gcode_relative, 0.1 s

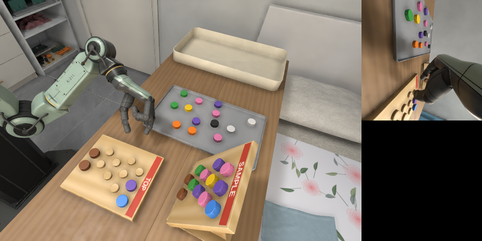R 516 202 80, 26 -72 -64, 92 39 -6, 23, tips 19 27 149, 20 86 150, 8 52 89, -13 49 80. Base. Camera 768 -104 574, -21 61 -76, 92 39 5

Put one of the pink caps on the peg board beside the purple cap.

G91 G1 X14.2 Y17.9 Z0.3 A-0.1 B-0.1 C1.7 S22.6
